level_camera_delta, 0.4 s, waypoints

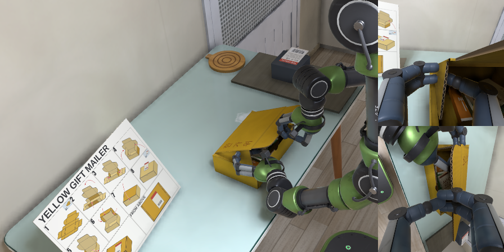R 159 935 993, -47 81 35, -65 -59 48, 0, tips 0 -2 126, 12 2 128, -12 2 129. L 14 998 1004, -70 0 71, 71 0 70, 0, tips 0 5 125, 12 -11 131, -12 -11 132. Base. Camera 1114, -9 65 76, 99 14 0

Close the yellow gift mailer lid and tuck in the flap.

R498504502500500500500t500496502i500503502m500502502 L501501501500501499501t500489491i500513492m500514492 B500501500
